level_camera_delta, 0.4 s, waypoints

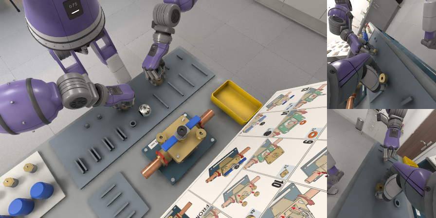R -146 588 334, 0 100 1, 84 0 54, 12, tips 16 28 124, 16 66 125, 7 45 63, -10 43 56. L -27 588 441, 28 91 -29, 72 0 70, 12, tips 15 -28 124, 15 -67 125, 6 -45 63, -10 -43 56. Base. Camera 605, -2 88 48, 100 2 0

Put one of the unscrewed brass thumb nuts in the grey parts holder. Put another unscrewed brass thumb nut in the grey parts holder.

R500488500500500500505t500496500i500503500m500500500r500500500 L500488499500500500505t500504500i500497500m500500500r500500500 B500500500
